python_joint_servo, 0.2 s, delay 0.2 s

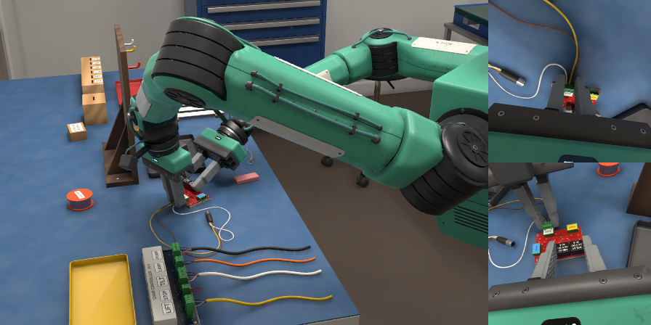R joints 88 5 -101 79 -71 21 -22, 618 250 25, 12 84 -53, 99 -14 0, 38. L joints -50 138 30 98 129 -55 110, 593 317 23, -2 -18 -98, 99 -12 0, 15. Torso joints 471. Camera -261 1085 668, 59 -67 -45, -76 -65 -1
right.servo_j([1.536, 0.094, -1.771, 1.379, -1.233, 0.369, -0.383])
right.gripper.move(0.038)
left.servo_j([-0.872, 2.404, 0.520, 1.719, 2.254, -0.956, 1.915])
left.gripper.move(0.015)
torso.move(0.471)

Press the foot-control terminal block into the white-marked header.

right.servo_j([1.556, 0.069, -1.810, 1.371, -1.260, 0.311, -0.305])
right.gripper.move(0.028)
left.servo_j([-0.880, 2.402, 0.529, 1.723, 2.263, -0.943, 1.915])
left.gripper.move(0.000)
